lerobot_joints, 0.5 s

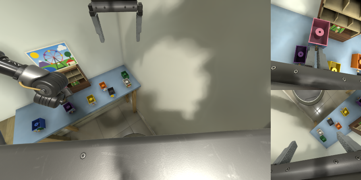R joints 157 -9 -131 89 -29 67 -158, 440 29 480, 0 0 -100, 0 100 0, 110. L joints 109 37 -146 142 -82 -51 56, 430 421 139, 52 36 -77, 58 -82 0, 8. Torso joints 702. Base. Camera 121 -4 637, 55 -3 -84, -6 -100 0
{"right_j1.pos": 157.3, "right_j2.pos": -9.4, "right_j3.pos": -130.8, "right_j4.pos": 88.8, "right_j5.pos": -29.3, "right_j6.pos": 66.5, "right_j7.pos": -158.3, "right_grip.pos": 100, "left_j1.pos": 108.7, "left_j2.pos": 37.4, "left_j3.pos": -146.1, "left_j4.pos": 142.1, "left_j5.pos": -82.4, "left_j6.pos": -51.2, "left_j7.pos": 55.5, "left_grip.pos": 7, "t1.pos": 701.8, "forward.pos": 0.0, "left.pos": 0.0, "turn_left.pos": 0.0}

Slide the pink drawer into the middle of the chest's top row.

{"right_j1.pos": 157.1, "right_j2.pos": -9.4, "right_j3.pos": -130.7, "right_j4.pos": 88.9, "right_j5.pos": -29.3, "right_j6.pos": 66.4, "right_j7.pos": -158.2, "right_grip.pos": 100, "left_j1.pos": 118.9, "left_j2.pos": 34.4, "left_j3.pos": -141.4, "left_j4.pos": 140.2, "left_j5.pos": -75.7, "left_j6.pos": -40.0, "left_j7.pos": 42.5, "left_grip.pos": 5, "t1.pos": 702.4, "forward.pos": 0.0, "left.pos": 0.0, "turn_left.pos": 0.0}
